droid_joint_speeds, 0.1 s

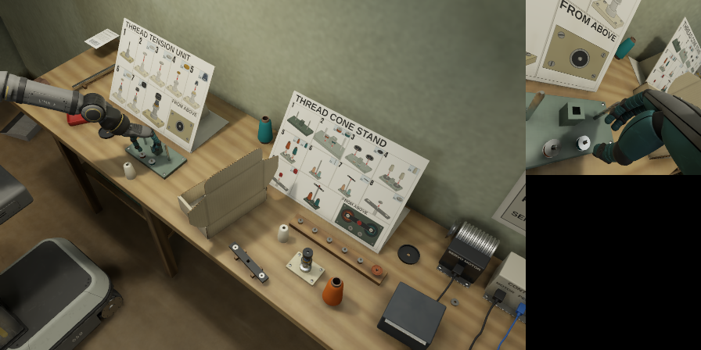R joints 32 25 -8 94 -3 24 10, 482 -333 86, 0 0 -100, 70 -71 0, 29, tips 12 18 105, 19 60 106, 5 60 105. Torso joints 470. Base. Camera -24 -1200 1108, 49 40 -78, 63 -78 0

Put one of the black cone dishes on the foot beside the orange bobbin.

[-0.40, -0.47, -0.20, 0.65, -0.29, -0.15, 0.42, 0.36, -0.002, -0.052, 0.000, -0.004, 0.056, 0.000, 0.000, 0.060, 0.000, 0.000, 0.000, 0.000, 0.00]
